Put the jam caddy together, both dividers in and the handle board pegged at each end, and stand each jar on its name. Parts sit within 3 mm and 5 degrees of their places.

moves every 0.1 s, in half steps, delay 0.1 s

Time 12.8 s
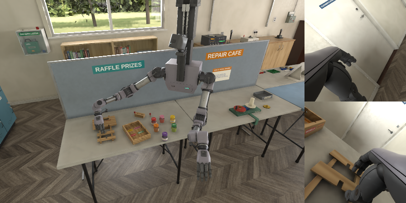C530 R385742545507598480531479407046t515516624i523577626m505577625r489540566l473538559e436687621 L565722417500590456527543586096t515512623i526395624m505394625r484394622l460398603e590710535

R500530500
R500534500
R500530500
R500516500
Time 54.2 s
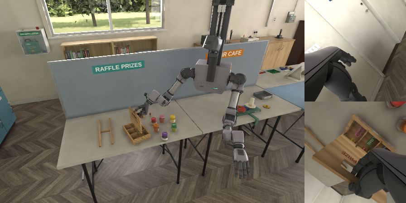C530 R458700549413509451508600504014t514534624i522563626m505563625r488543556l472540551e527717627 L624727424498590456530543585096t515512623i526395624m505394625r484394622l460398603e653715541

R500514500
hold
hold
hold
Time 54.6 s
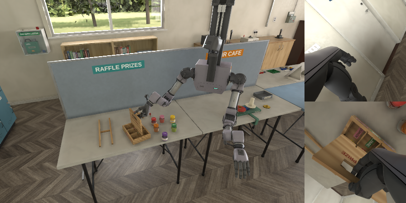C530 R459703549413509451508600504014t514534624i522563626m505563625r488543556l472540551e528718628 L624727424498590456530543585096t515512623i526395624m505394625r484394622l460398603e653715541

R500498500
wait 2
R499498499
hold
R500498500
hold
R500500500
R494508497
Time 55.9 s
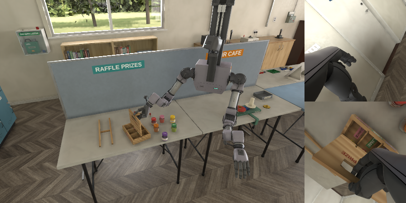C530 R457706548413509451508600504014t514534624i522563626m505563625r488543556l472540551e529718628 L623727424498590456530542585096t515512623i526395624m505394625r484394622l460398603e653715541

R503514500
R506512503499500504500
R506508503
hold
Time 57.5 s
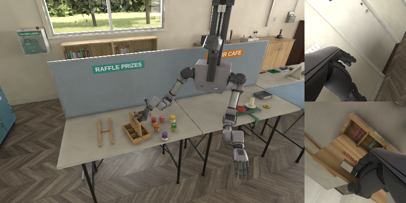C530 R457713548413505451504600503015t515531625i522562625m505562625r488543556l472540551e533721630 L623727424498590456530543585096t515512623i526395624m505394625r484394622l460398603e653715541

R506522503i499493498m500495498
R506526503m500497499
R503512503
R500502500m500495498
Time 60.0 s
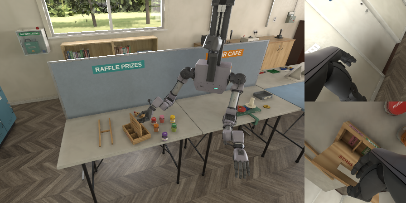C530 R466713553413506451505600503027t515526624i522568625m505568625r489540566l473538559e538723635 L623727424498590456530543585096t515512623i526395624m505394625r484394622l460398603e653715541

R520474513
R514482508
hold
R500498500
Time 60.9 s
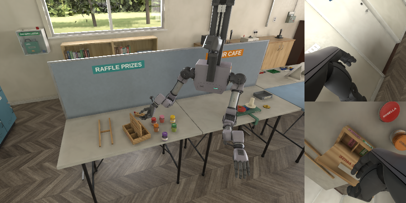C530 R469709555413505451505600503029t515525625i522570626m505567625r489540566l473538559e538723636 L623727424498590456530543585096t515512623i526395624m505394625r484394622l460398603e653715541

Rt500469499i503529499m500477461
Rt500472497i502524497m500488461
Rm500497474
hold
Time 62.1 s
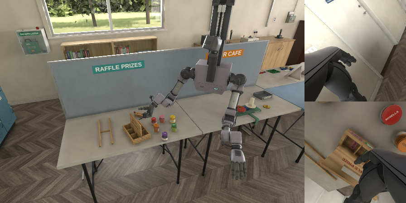C530 R466710561411506456505600503071t515488623i526604625m505544574r489540566l473538559e540723638 L613727422495590456535542583096t515512623i526395624m505394625r484394622l460398603e649715536

B520512452
B523514444
B526516435
B529517429
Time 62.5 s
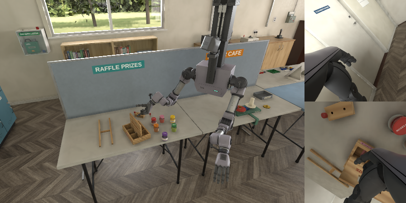C530 R460709577404506471505600502071t515488623i526604625m505544574r489540566l473538559e545723641 L582727416488590458548542577096t515512623i526395624m505394625r484394622l460398603e637715523

B531517425
B532518422
B532518422
B532518422
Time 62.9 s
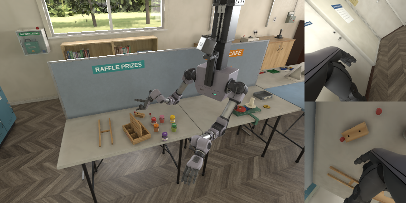C530 R456709602400505494505600501071t515488623i526604625m505544574r489540566l473538559e554723645 L536727416479590461565542563096t515512623i526395624m505394625r484394622l460398603e615715508

B532518422
B531518425
B529517429
B527515435
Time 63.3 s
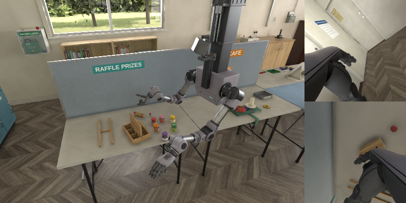C530 R458709627402505517505600499071t515488623i526604625m505544574r489540566l473538559e563723646 L493727428471590467578542546096t515512623i526395624m505394625r484394622l460398603e591715498

B524514441
B521512448
B518511456
B514509466
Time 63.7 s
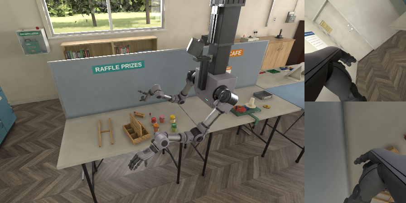C530 R462709644406505533505600499071t515488623i526604625m505544574r489540566l473538559e569723645 L465727441466590473584542533096t515512623i526395624m505394625r484394622l460398603e573715495

B509506476
B505503487
hold
hold
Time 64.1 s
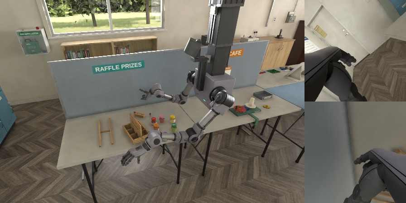C530 R464709649407505538505600498071t515488623i526604625m505544574r489540566l473538559e571723645 L458727447464590474586542529096t515512623i526395624m505394625r484394622l460398603e567715495

R501500499
hold
hold
R495502493489504500500i500497501
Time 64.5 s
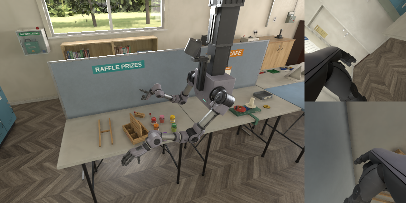C530 R465709648407506538505600498071t515488623i526604625m505544574r489540566l473538559e571723644 L458727446464590474586543529096t515512623i526395624m505394625r484394622l460398603e568715495

R492504485477508501500t500504501i499494501
R488506478465512503500t500507501i499491500
R485508472453514503500t500510501i499490500
R482510470446518502500t500510500i499490499
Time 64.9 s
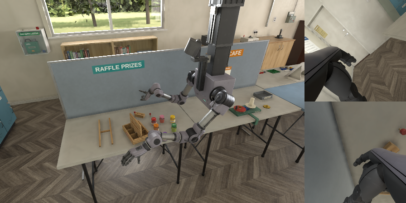C530 R462711644411514543502596473058t515496624i525594626m505544574r489540566l473538559e567723643 L458727446464590474586543529096t515512623i526395624m505394625r484394622l460398603e568715495

R480512465439520501500t500510500i499490500
R479512464436520504500t500510500i499490500
R479512464434520504500t500511500i499490500
R480512463435520503500t500511500i499490500
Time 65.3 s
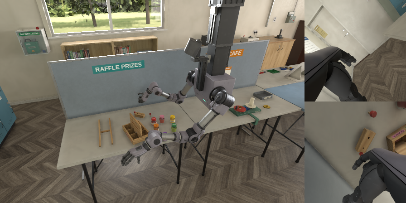C530 R458715636417533546492573432039t515508624i524581626m505544574r489540566l473538559e563720646 L458727446464590474586543529096t515512623i526395624m505394625r484394622l460398603e568715495

R480510465436520504500t500510500i499489500
R479510464436520504500t500509500i499490500
R480512465436518504500t500508500i500495500
R480514468436518504500t500498500
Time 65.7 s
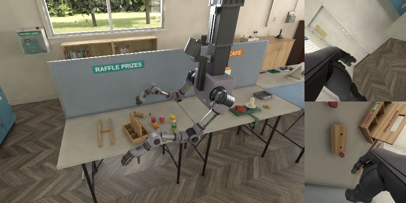C530 R453718628423551538477533409021t515520624i522569626m505544574r489540566l473538559e563718650 L458727446464590474586543529096t515512623i526395624m505394625r484394622l460398603e568715495

R480514468436520504500t500503499i499494499m500500499r500500499
R482512470444518505500t500501500i500499500m500499500r500500501
R486510474452516505500t500505500m500500501r500500501
R489508482462512503500t500501500i500501500m500500501
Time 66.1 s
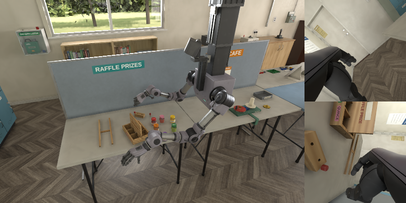C530 R449721621426562524463492407018t515522624i522567625m505543574r489540566l473538559e566719650 L458727446464590474586543529096t515512623i526395624m505394625r484394622l460398603e568715495

R492506488475508501500t500505499i499495499m500500499r500500499
R494504495487504502500t500502500i500501500m500500499r500500499
Rt500504500i500498500
Rt500500501i500503501r500500501
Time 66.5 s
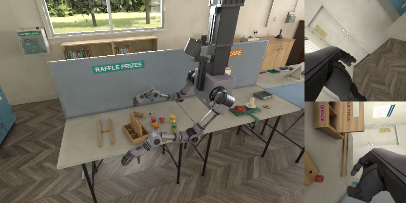C530 R448722619426564519460480410014t515526624i522566625m505543574r489540565l473538559e567720650 L458727446464590474586543529096t515512623i526395624m505394625r484394622l460398603e568715495

hold
hold
hold
R501500499
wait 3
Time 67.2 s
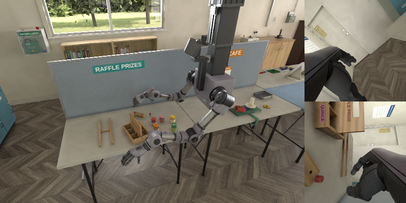C530 R448722619426564519460481410015t515525625i522568626m505543574r489540566l473538559e567720650 L458727446464590474586543529096t515512623i526395624m505394625r484394622l460398603e568715495

R500518500
R500536500
R500556500
R500564500
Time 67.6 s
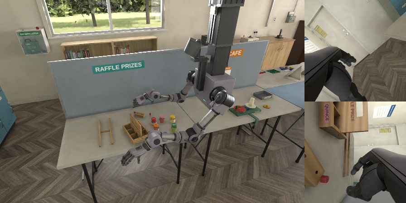C530 R448729619426564519460481410015t515525625i522568626m505543574r489540566l473538559e569721647 L458727446464590474586543529096t515512623i526395624m505394625r484394622l460398603e568715495

R500564500
R500554500
R500542500
R501532501
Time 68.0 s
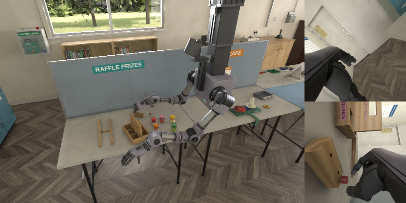C530 R448741619425564519460481410015t515525625i522568626m505543574r489540566l473538559e571724644 L458727446464590474586543529096t515512623i526395624m505394625r484394622l460398603e568715495

R501516501
R500506500
R500500500499498499500
hold
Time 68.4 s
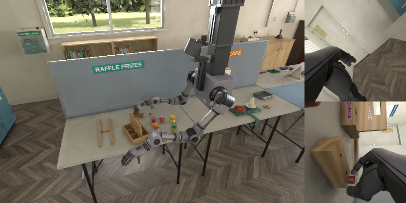C530 R448743619426564519461480410015t515525625i522568626m505543574r489540566l473538559e572724644 L458727446464590474586543529096t515512623i526395624m505394625r484394622l460398603e568715495

hold
Rt500503500i500497500
Rt500507500i499494500
hold
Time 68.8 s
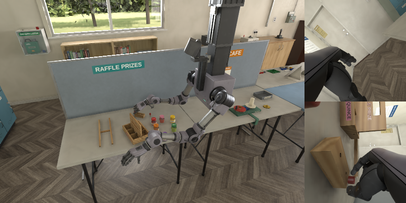C530 R449743619426564518461480410011t515528625i522565626m505543574r489540566l473538559e572724644 L458727446464590474586543529096t515512623i526395624m505394625r484394622l460398603e568715495

Rt500506500i499494500
Rt500502499i500497499
Rt500506498i499493498m500500499r500500499
Rt501510496i499490496m500500497r500500497l500500497
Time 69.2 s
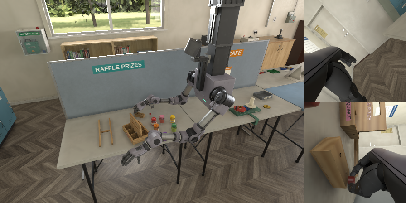C530 R448743619426564518461480410005t515532624i522560626m505543574r489540566l473538559e572724644 L458727446464590474586543529096t515512623i526395624m505394625r484394622l460398603e568715495

Rt501512496i499489496
R500498500t502511497m500500497r500500497
R499486499m500500497r500500497l500500498
R499474499m500500497r500500497l500500498
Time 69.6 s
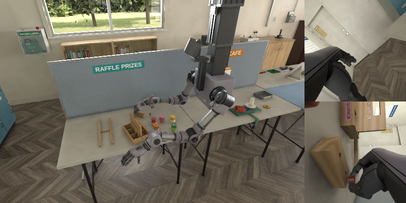C530 R448742619426564518461480410003t514533624i522560625m505543570r489540562l473538556e571723644 L458727446464590474586543529096t515512623i526395624m505394625r484394622l460398603e568715495

R499468501m500500497r500500497l500500498
R500466500t503510497m500500497r500500497l500501498
R499456499499502499500
R497452494495504493500m500500497r500501498l500501498
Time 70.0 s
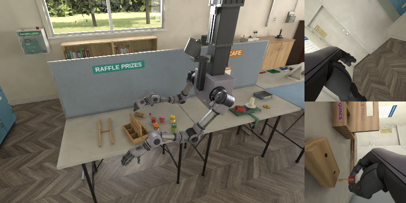C530 R448734619426565518460480410003t514533624i522560625m505543566r489540559l473538553e570722646 L458727446464590474586542529096t515512623i526395624m505394625r484394622l460398603e568715495

R489468482484510479500
R482490470470518467500
R477504463463522458500m500501499r500501499l500501499
R478508461461522454500
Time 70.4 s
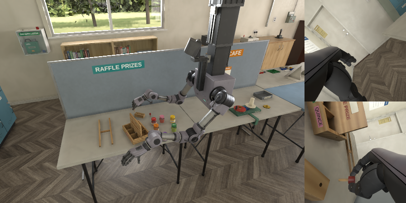C530 R446731613445582511445474420003t514533624i522560625m505544564r488541557l472539552e560722640 L458727446464590474586543529096t515512623i526395624m505394625r484394622l460398603e568715495

R478508461460524455500
R477510463460524455500m500501499r500501499
R476512461461524454500
R476510461461524454500
